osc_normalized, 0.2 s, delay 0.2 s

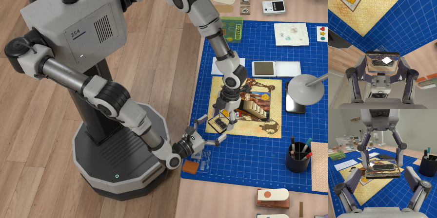R 622 150 154, 9 100 0, 100 -9 0, 96. L 625 181 159, -2 -26 -97, 100 -9 1, 71. Camera 1236 -440 1448, -51 31 -80, 65 75 -12

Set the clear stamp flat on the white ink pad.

[0.000, 0.000, 0.000, 0.000, 0.000, 0.000, -1.00, -0.002, 0.132, -0.006, 0.001, 0.002, 0.069, -0.25]
